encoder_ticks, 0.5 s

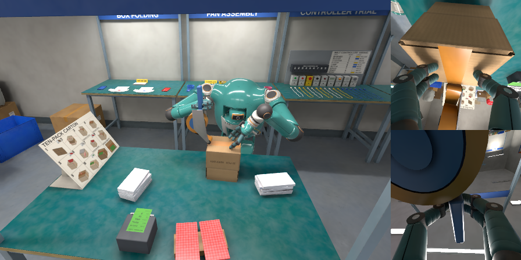R joints 82 50 -39 133 -14 -78 -17, 585 -80 390, 95 18 25, -21 97 12, 16, tips 0 -16 144, 12 16 147, -12 17 147. L joints 84 47 -19 95 -91 97 71, 555 88 207, 7 -58 -81, 97 22 -8, 66, tips 0 42 146, 12 -41 147, -12 -41 147. Torso joints 376. Base. Camera 1481 287 765, -81 -36 -46, -40 92 -1
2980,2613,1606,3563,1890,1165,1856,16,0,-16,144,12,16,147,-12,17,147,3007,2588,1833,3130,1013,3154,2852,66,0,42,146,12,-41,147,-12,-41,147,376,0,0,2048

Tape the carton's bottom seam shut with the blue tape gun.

3014,2602,1577,3556,1897,1156,1807,1,0,7,132,12,-1,139,-12,-2,140,3000,2586,1828,3135,1003,3148,2848,67,0,44,145,12,-40,148,-12,-41,147,376,0,0,2048
